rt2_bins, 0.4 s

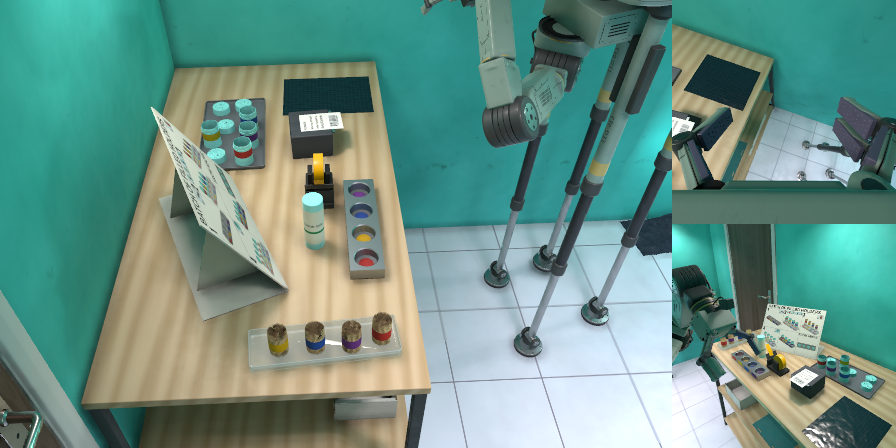R 429 -215 342, -5 -68 -73, -100 1 7, 120. Base. Camera 1224 1070 1031, -25 -67 -70, -93 37 -2

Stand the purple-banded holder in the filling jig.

0 128 128 128 128 128 128 0 195 140 127
